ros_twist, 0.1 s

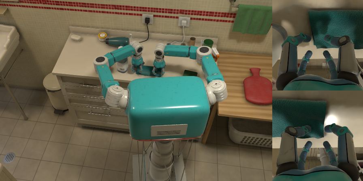R 478 -10 909, 1 0 -100, -85 -53 -1, 45, tips 0 -29 124, 29 0 123, 0 29 123, -29 0 123. L 516 142 906, -1 0 -100, 53 -85 0, 44, tips 0 29 124, 29 0 123, 0 -28 123, -29 0 123. Base. Camera -896 174 2379, 64 -1 -77, -4 -100 -3

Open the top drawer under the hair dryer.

right_twist: {linear: {x: -0.014, y: -0.029, z: 0.185}, angular: {x: 0.00, y: 0.00, z: -0.09}}
right_gripper: {position: 0.047}
right_thumb: {thumb_x: 0.000, thumb_y: -0.010, thumb_z: 0.000}
right_index: {index_x: 0.017, index_y: 0.000, index_z: 0.001}
right_middle: {middle_x: 0.000, middle_y: 0.016, middle_z: 0.000}
right_ring: {ring_x: -0.017, ring_y: 0.000, ring_z: 0.000}
left_twist: {linear: {x: -0.056, y: 0.015, z: 0.155}, angular: {x: -0.01, y: -0.06, z: 0.13}}
left_gripper: {position: 0.044}
left_thumb: {thumb_x: 0.000, thumb_y: 0.000, thumb_z: 0.000}
left_index: {index_x: 0.000, index_y: 0.000, index_z: 0.000}
left_middle: {middle_x: 0.000, middle_y: 0.000, middle_z: 0.000}
left_ring: {ring_x: 0.000, ring_y: 0.000, ring_z: 0.000}
cmd_vel: {linear: {x: 0.000, y: 0.000}, angular: {z: 0.00}}
